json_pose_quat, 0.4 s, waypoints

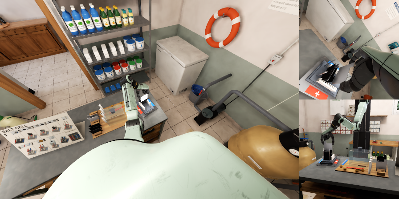R 546 -398 198, -21 3 -98, -11 -99 -1, 51, tips 20 7 149, 20 102 150, 8 54 76, -13 51 68. Base. Camera 84 -50 940, 43 -39 -82, -67 -74 0
{"arm": {"position": [0.546, -0.398, 0.198], "rotation": [0.011, -0.993, 0.057, 0.106], "gripper": 0.051, "thumb": [0.020, 0.007, 0.149], "index": [0.020, 0.102, 0.150], "middle": [0.008, 0.054, 0.076], "ring": [-0.013, 0.051, 0.068]}, "base": [0.000, 0.000, 0.000]}

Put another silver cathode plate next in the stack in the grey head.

{"arm": {"position": [0.548, -0.397, 0.171], "rotation": [0.007, -0.993, 0.054, 0.103], "gripper": 0.036, "thumb": [0.021, 0.019, 0.149], "index": [0.020, 0.091, 0.150]}}
